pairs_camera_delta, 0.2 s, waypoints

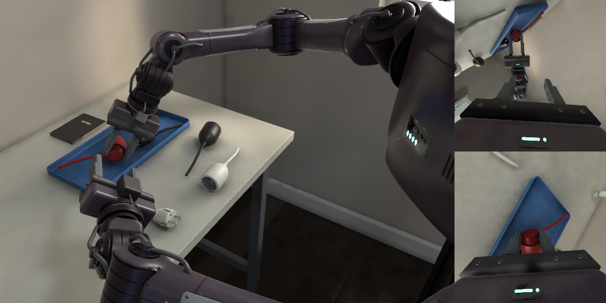R -263 2 965, -51 77 38, -84 -35 -41, 35. L -203 32 727, -28 -55 79, -77 -37 -53, 59. Camera 618, 0 -81 -59

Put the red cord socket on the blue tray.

R: position x=+0 y=+0 z=+0 rotation rx=-0.1 ry=+0.0 rz=+0.0 grip=+15 | L: position x=+0 y=+0 z=+0
